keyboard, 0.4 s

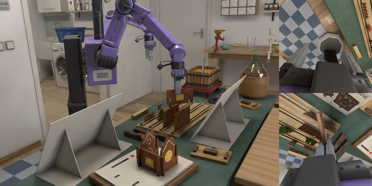R 181 399 1309, 1 100 1, 7 0 -100, 8. L 58 315 1879, 0 100 -1, 19 -1 -98, 94. Camera 625, -1 29 96, 100 4 0

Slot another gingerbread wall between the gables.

R> a28 r3 s90 e13
